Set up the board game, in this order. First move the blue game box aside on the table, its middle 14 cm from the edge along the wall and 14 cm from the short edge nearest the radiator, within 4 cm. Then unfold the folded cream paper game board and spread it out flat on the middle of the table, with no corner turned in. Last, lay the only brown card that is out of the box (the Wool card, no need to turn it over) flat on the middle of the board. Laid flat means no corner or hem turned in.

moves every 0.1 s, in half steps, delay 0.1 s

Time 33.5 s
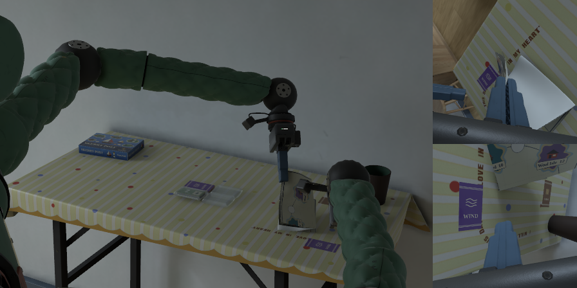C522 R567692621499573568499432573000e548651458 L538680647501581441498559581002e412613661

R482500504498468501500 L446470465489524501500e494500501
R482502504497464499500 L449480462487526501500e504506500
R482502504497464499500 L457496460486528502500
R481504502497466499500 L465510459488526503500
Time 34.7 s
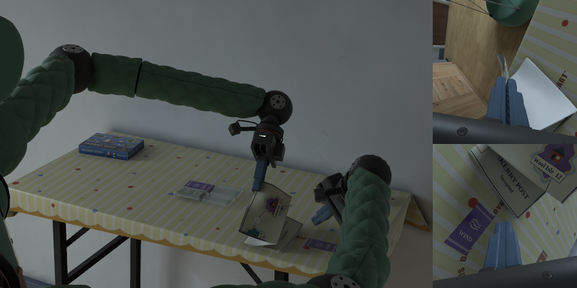C522 R557696624457576549450435558000e538656477 L523681633478571433522570568002e410615662

R497496497
L498496496
hold
hold
hold
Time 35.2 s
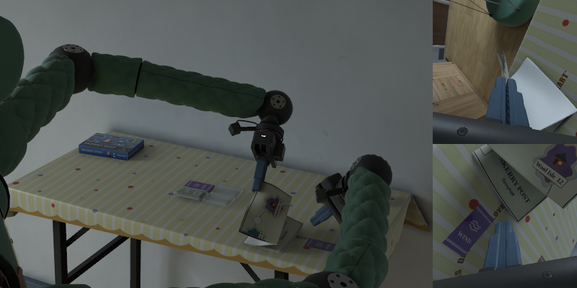C522 R557696624457576548449435557000e538656477 L523681632478571433522570568002e410615662

R478504506
R456512514
R440518519
R438520522
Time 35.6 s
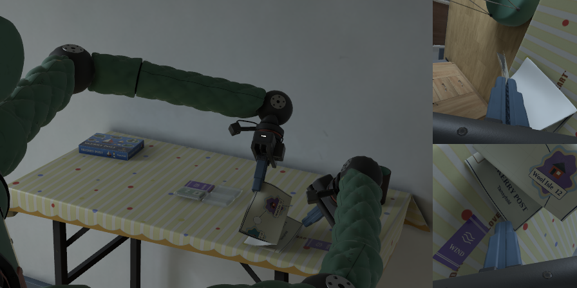C522 R549699627457576548449435557000e537658478 L523681632478571433522570568002e410615662

R448526520
R466530516
R481532511500498500500
R486528509
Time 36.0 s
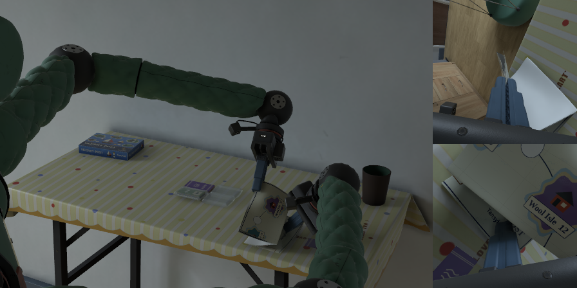C522 R541706631457576548449436557000e534662481 L523681632478571433522570568002e410615662

R491516504
hold
hold
hold
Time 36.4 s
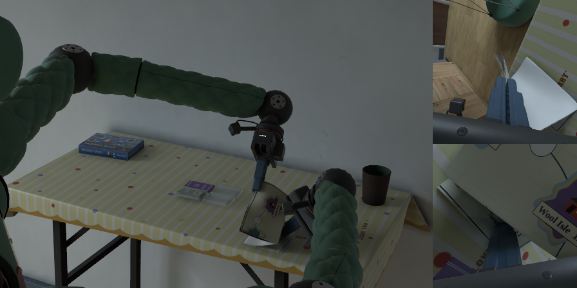C522 R540708632456576548448435556000e533663482 L523681632478571433522570568002e410615662

hold
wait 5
L481504516504506498500
L461514536507512497500e494500501
L444522555511516495500
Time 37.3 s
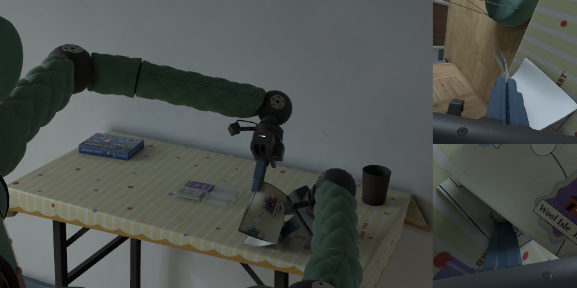C522 R540708632456576548448435556000e533663482 L520682635477572435524569568002e408615662

L432526567515520493500
L428532569516522492500
L428534564516522492500e467510504
L439536548512514497500
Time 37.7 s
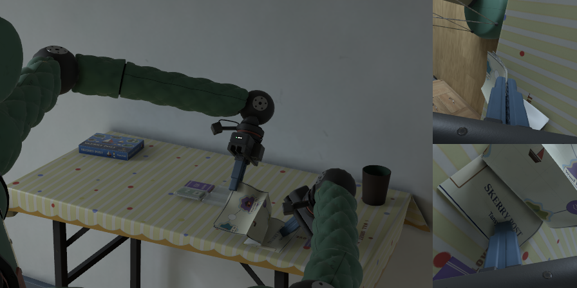C522 R540708632456576548448435556000e533663482 L506689649472580447538560570002e396617664

L446536536506508499500
L452540525
L454542519
L458540515
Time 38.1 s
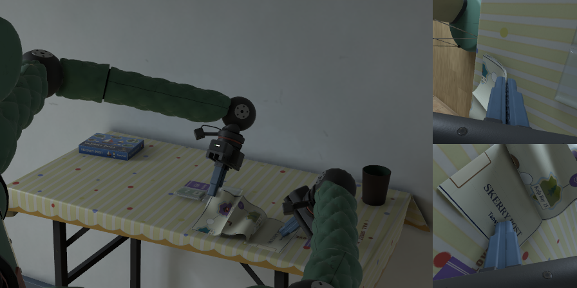C522 R540708632456576548448435556000e533663482 L495698657470582451543557570002e388621664

L467532511
L482516504
L494504501
hold
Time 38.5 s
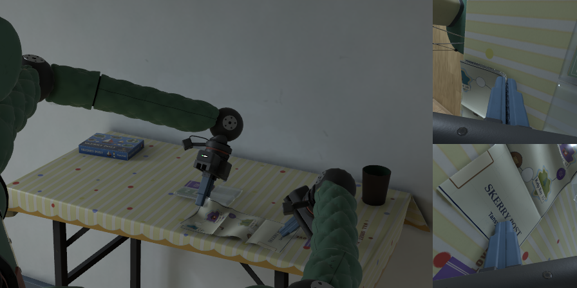C522 R540708632456576548448435556000e533663482 L489704659470582451543557570002e385622665

hold
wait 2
R503484492
R510464484500500500510
R519444469500502500508 L498494496
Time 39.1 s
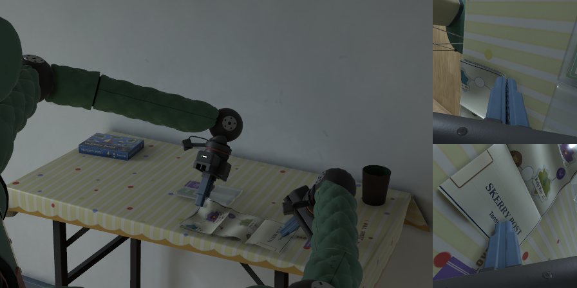C522 R541706631456576548448435556000e535662481 L489705660470582451542557570002e385623665

R522434457500500500515 L498492496500498500500
R523436445 L497482495500492500500
R520446444500500500514 L497470495498484501500
R516460453 L499460494496476500500
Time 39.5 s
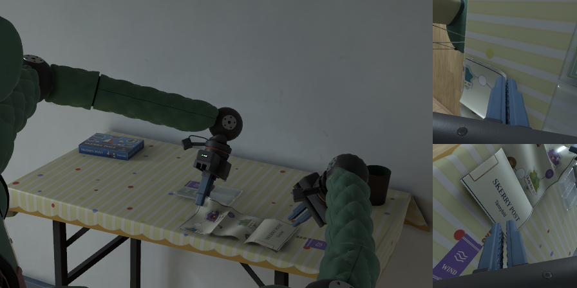C522 R546693621457577548449436557020e542657470 L489701659473582449538557573002e383623665

R510472469 L501454493494470501500e488494499
R505484482 L502460495496466502500
L504470494496464502500
L505478491496466500500
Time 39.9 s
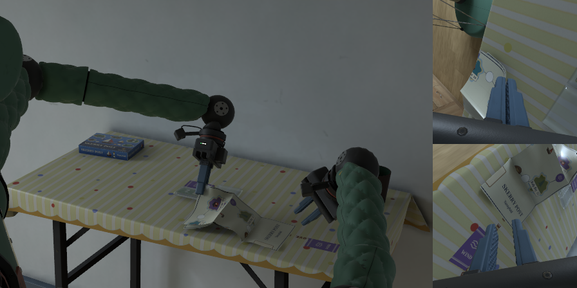C522 R548689616457577548449436557020e544656466 L490694658486580442519560578002e376622664

L505482491497466499500
L505484491497466499500
L506484493497464499500
L507486492497466499500
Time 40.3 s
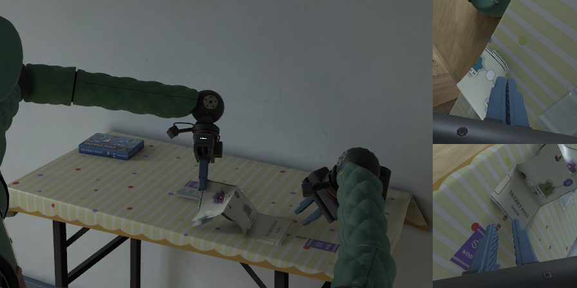C522 R548689617457577548449436557020e544656466 L491691657499579439502561579002e368624663

L506488493496466502500
R501496497 L507488492496464502500
L507490492497464499500
R498496496 L508492490499464498500
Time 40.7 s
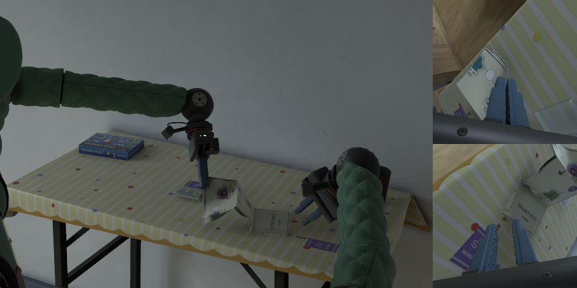C522 R548689617457577548449436557020e544656466 L493690656515578439481563575002e361626662

L508494490500466500500
L511496490500466500500
L513498490501466502500
L511502490503466501500
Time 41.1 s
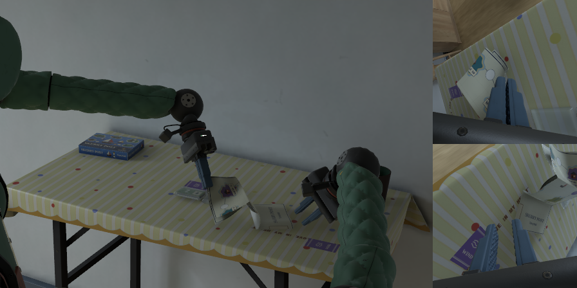C522 R548689616457577548449436557020e544656466 L496689654532578446460563566002e355628661

R496496502500500500503 L513504490503466501500
R483502517500498500500 L511504490503464501500
R467510533503494501508 L511506490503466501500
R449518552503490501500 L510508493502468499500
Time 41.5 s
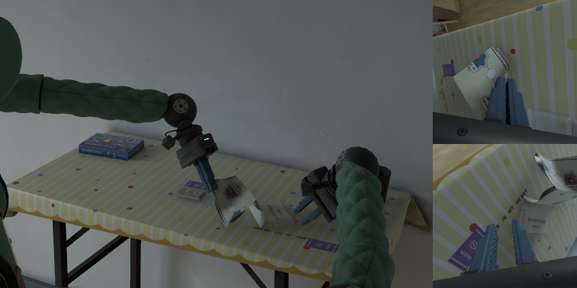C522 R545691620455576547448435555028e542656470 L499691653544579457443561555002e350629660

R440520565503488501506 L508512494500470500500
R436522572501488502500 L506528493502478504500
R442522565501490502500 L505544491505488506500
R452516549503492501500 L505546491505492506500
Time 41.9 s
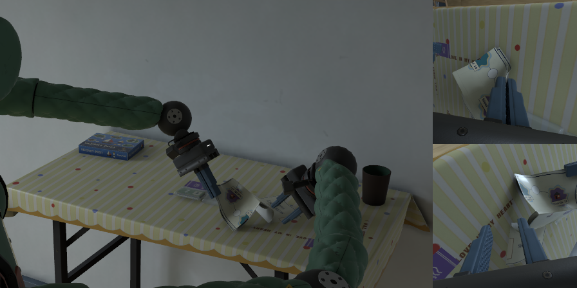C522 R534695633451575544445434551034e532658487 L501696652549580465435560546002e350629660

R465510534503494501500 L502540495504494505500
R481500516 L500520496504496503500
R491496504500498500503 L498504496
hold
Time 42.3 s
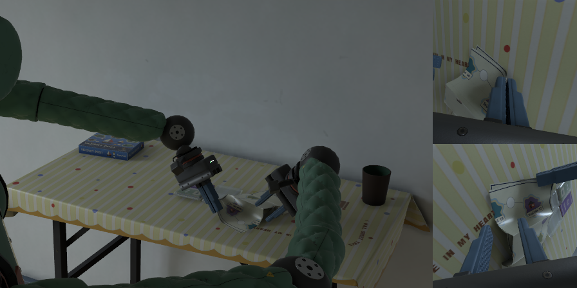C522 R528698640448574543443433548034e528658492 L501704651547582469431557545002e352629660

hold
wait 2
R498496496
L499496498499500498500
R505492491503500503500 L499492498497498493500
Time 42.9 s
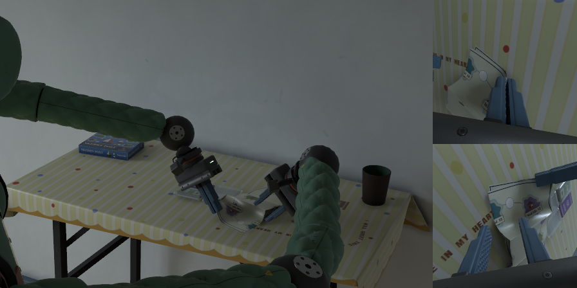C522 R528698640448574542443433548037e528658492 L501704651548582469431557545002e351629660

R508486485507500506500 L498488501494494487500
R509486482508500507500 L499482503489490481500
R506486484505500506500 L501478502486490475500
R504492489 L499476503485488472500e475516489
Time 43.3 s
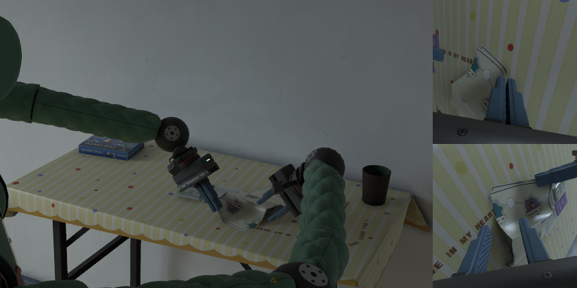C522 R530696638445570545446429545037e530661489 L501702652558575467436567538002e346630658

R502494495 L499476503485488472500e473520488
L500476504487488471500
L500476504488490475500
L498484501489492481500
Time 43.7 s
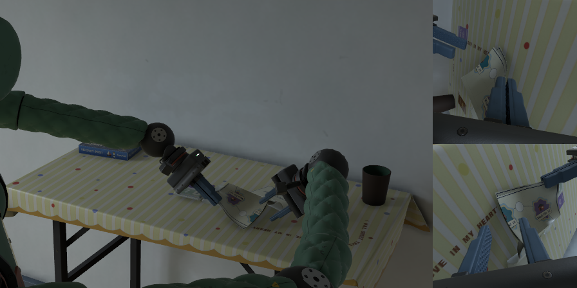C522 R530695637445570546446428545037e530661488 L501697653574557465449582525002e338634655

L500484500493494485500
L497490499497496493500
hold
hold
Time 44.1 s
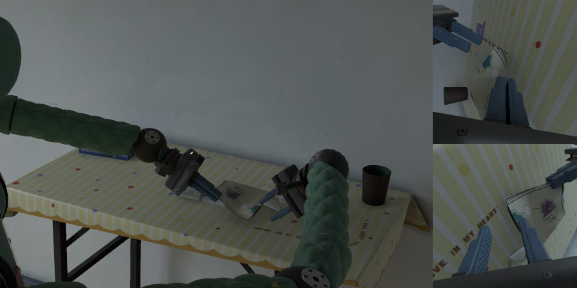C522 R530696637445570546446428545037e530661488 L501696654580549466455587519002e336635654

L501494497
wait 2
L498494496
L497494495
hold
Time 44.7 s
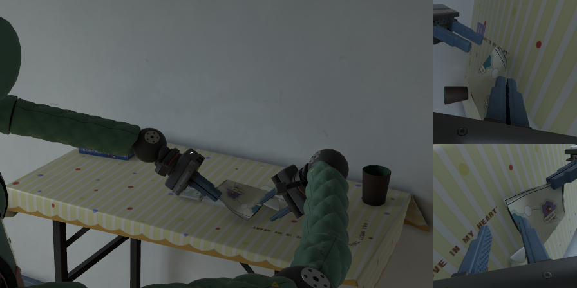C522 R530696637445570546446428545037e530661488 L501695654580549466455587519002e336635655

hold
hold
hold
R487498501509500496500
R478502504515502491500
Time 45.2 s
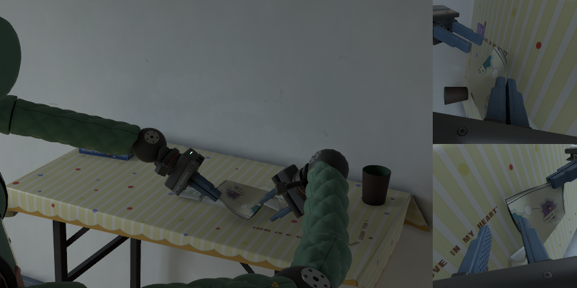C522 R529696638446569549445428542037e530662487 L501695654580549466455587519002e336635655

R472504506521502484500
R467504509525502482500
R470504507522500485500
R476502505515500489500
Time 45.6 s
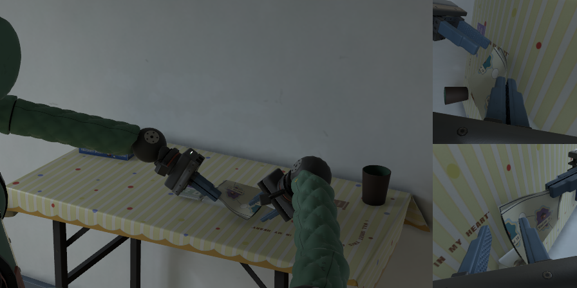C522 R523697640454567559438429532037e532667481 L501695654580549466455587520002e336635655

R483500506
R484500508504500498500
R486496509
R488496508
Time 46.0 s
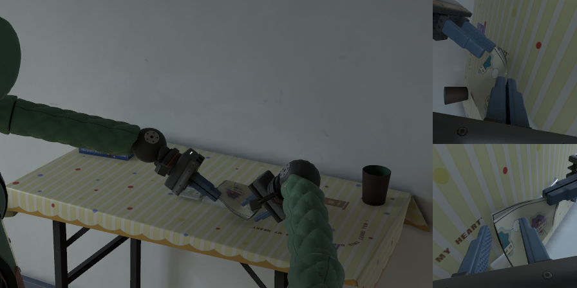C522 R520698642456566561436429530037e532669482 L501695654580549466455587519002e336635655

R489496505
R490494502
R488490503
R487488506
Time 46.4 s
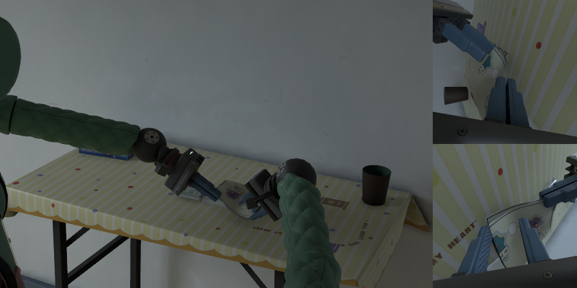C522 R518697643456566561436429530037e531668483 L501695654580549466455587520002e336635655

R485490507
R484490508
R484494508
R486498509
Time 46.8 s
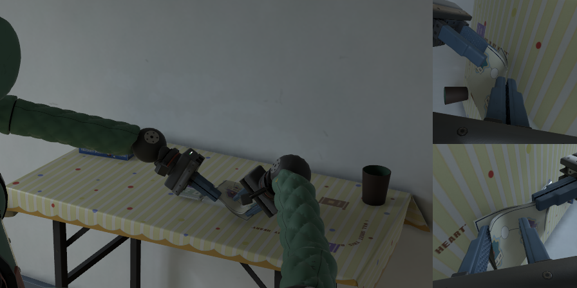C522 R515696645456566561436429530037e530667485 L501695654580549466455587519002e336635655

R489502510
R492502506
R495500503
hold
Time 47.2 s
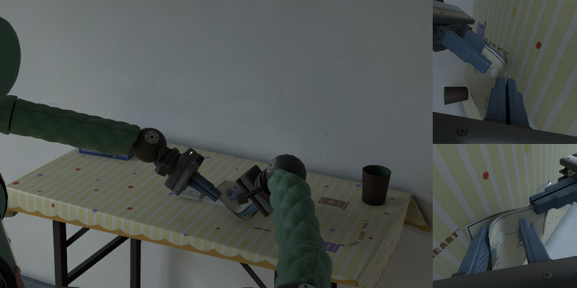C522 R513697647456566561436429530037e529668487 L501695654580549466455587519002e336635655

hold
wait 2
R499502498492500506500 L502504499502502504500
R503510501485502509500 L506512499503502507500
R505516502477502513500 L508516498505502511500
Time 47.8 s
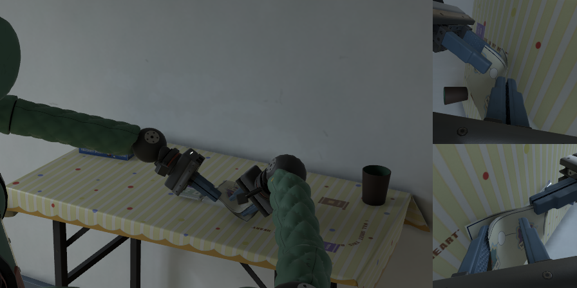C522 R514699648454567558439429534037e527667489 L502697654578552466453586521002e338634655

R507518501474500516500 L506518499505504511500
R503512501478500515500 L505516497505504511500
R502512499485500509500 L505512497504502509500
R503514497 L503504497
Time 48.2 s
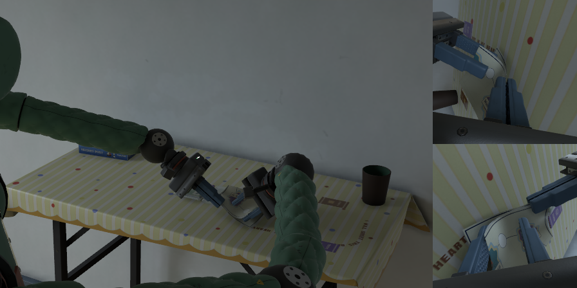C522 R515703649446571547446429545037e522664497 L504701654573559466447581525002e343633657

R501518497498500501500
R499512498
hold
hold
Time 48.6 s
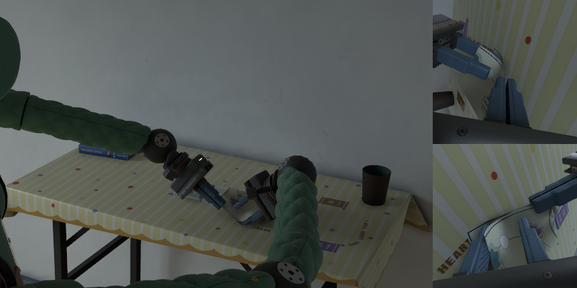C522 R515704648446570546446429546036e521664498 L504701654573559466447581525002e343632657

hold
hold
L497496499
hold
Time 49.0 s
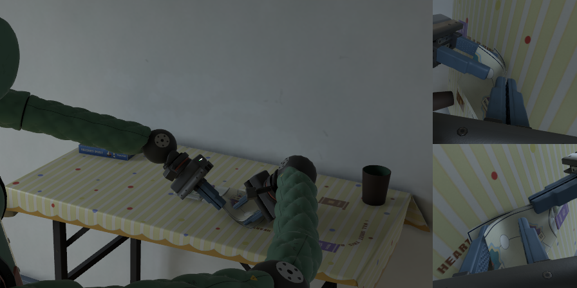C522 R515704648446571546446429546036e521664498 L504702654573559466446581525002e343632658

hold
hold
L488496503500502500509
L476494509
L470492512
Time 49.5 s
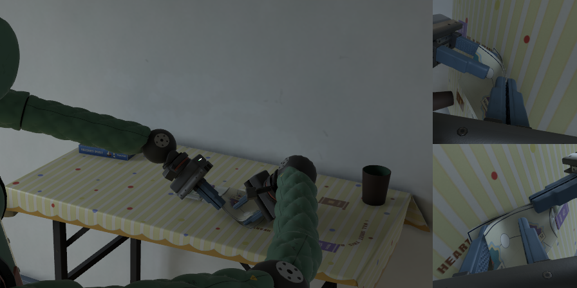C522 R515704648446571546446429546036e521664498 L502702655573559465447581526002e341633657

L470490512
L468490513
L468492513501502502500
L469492514
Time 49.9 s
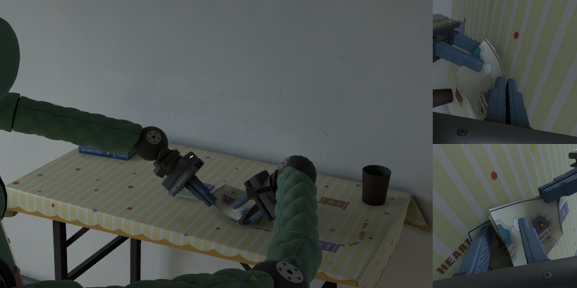C522 R515704649446570546447429546036e521664498 L497701658573559465447581526002e336634655

L473492513
R499508498 L483494506
hold
hold
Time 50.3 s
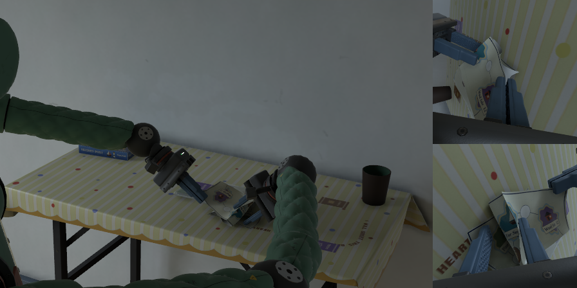C522 R515704649446571546446429546036e521664498 L492700660572560465447580526002e333635653

hold
hold
L480484505502502504504
L461474511503504507500e482512491
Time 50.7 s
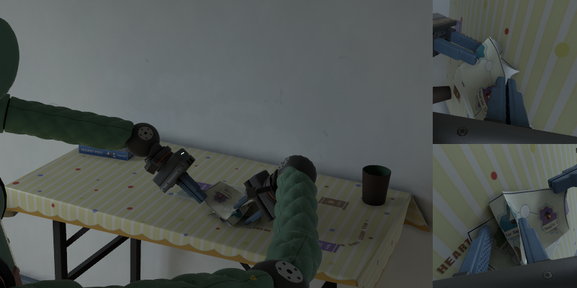C522 R515704649446571546446429546036e521664498 L491699661571560465446580527002e332635653

L450466516504506509500
L447462518503504507500
R499508498 L440456523
L435454526
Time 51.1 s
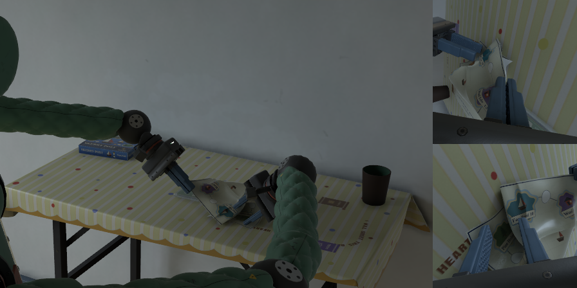C522 R515704649446571546447429546036e521664498 L479692665567565464443576530002e322638648

L428462529
L422478532
L419498535
L416514537e460522470
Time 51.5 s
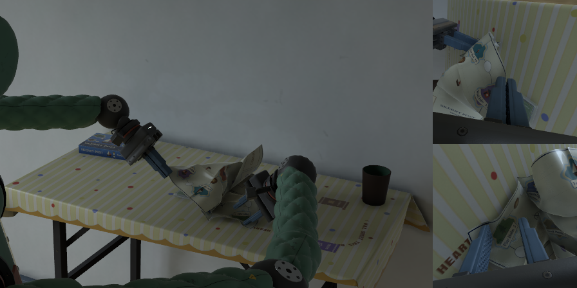C522 R515704649446571546447429546036e521664498 L465687672567565464443576530002e311641640

L427528532500502500500
L437536530
L449540524
L455542521
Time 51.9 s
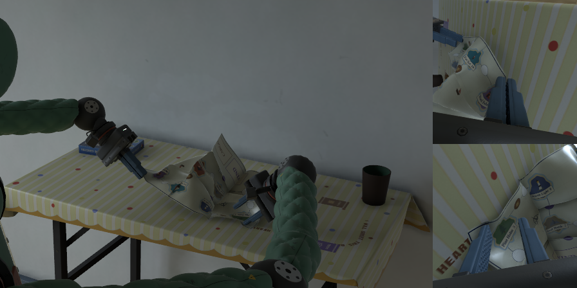C522 R515704649446571546446429546036e521664498 L449695679567564464443576530002e304645635

L462540518
L471532513e499510498
L484516508e503510501
hold
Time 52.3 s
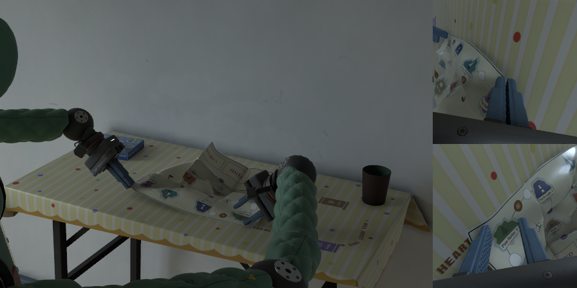C522 R515704649446571546446429546036e521665498 L443703683567564464443576530002e302647633

L497496499
hold
hold
hold
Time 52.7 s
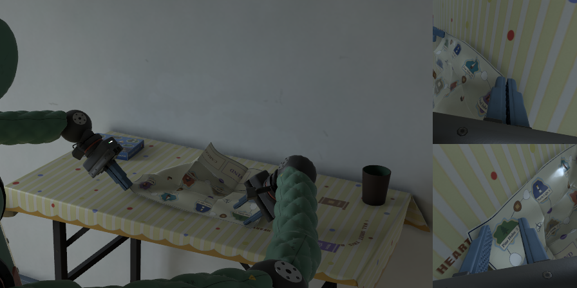C522 R515704649446571546446429546036e521665499 L443703683567565464443576531002e302647633

hold
hold
L501498497500500500511
L501500497500500500524
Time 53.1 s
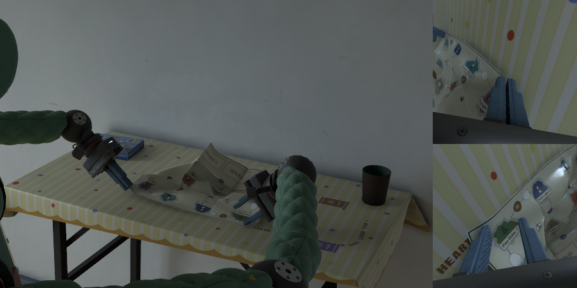C522 R515704649446571546446429546036e521664499 L443703683567565464443576530002e302647633

L501500497
L500500496
hold
L496496500
